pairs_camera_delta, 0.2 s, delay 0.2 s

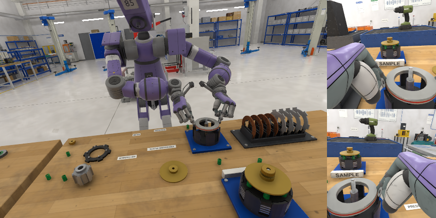R 125 61 679, 50 86 -12, -38 9 -92, 0, tips 21 44 80, 17 48 124, 6 44 74, -10 40 66. L 240 51 685, -27 95 -12, -41 -1 91, 0, tips 21 -44 80, 17 -48 125, 6 -44 75, -10 -40 66. Base. Camera 440, -9 -91 -41

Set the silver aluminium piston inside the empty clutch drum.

R: position x=+6 y=+13 z=+10 rotation rx=-1.1 ry=+0.0 rz=-2.1 thumb thumb_x=+0 thumb_y=+1 thumb_z=+0 index index_x=+1 index_y=-6 index_z=-2 middle middle_x=+0 middle_y=+0 middle_z=+0 ring ring_x=+0 ring_y=+0 ring_z=+0 | L: position x=-7 y=+13 z=+7 rotation rx=-1.3 ry=+0.7 rz=-0.1 thumb thumb_x=+0 thumb_y=+0 thumb_z=+0 index index_x=+2 index_y=+7 index_z=-2 middle middle_x=+0 middle_y=+0 middle_z=+1 ring ring_x=+0 ring_y=+0 ring_z=+0 | base forward=+0 left=+0 turn_left=+0.0
